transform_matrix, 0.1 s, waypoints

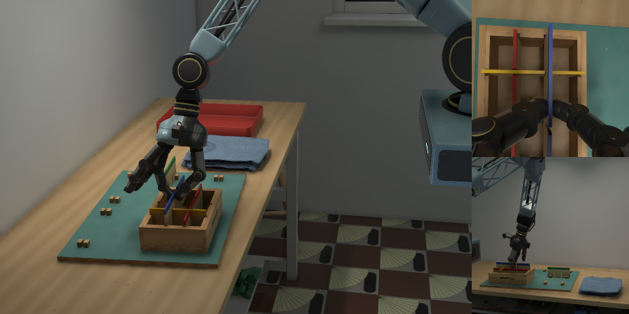R 717 0 112, 10 36 -93, 99 1 11, 0, tips 0 -13 175, 30 99 175, 0 8 177, -30 103 174. Camera 289 1389 755, 19 -91 -36, -98 -19 -3
matrix: -0.048 0.994 0.102 0.717 0.932 0.008 0.361 0.000 0.358 0.112 -0.927 0.112; gripper: 0.000; thumb: 0.000 -0.013 0.175; index: 0.030 0.099 0.175; middle: 0.000 0.008 0.177; ring: -0.030 0.103 0.174

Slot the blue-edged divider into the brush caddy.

matrix: -0.048 0.994 0.102 0.717 0.935 0.009 0.353 0.001 0.350 0.112 -0.930 0.103; thumb: 0.000 0.005 0.166; middle: 0.000 -0.020 0.162; ring: -0.030 0.109 0.170
